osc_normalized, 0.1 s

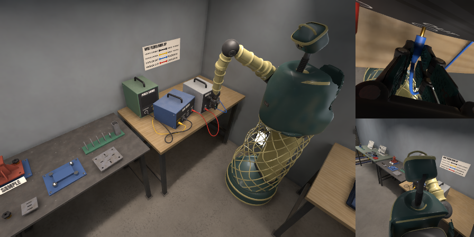R 452 -387 71, -20 -31 -93, -79 -51 34, 15. Base. Camera 1041 998 1124, -11 -76 -64, -99 14 1

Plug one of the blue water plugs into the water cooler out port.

[0.004, -0.014, 0.000, 0.000, 0.000, 0.000, 0.86, 0.000, 0.000, 0.000]
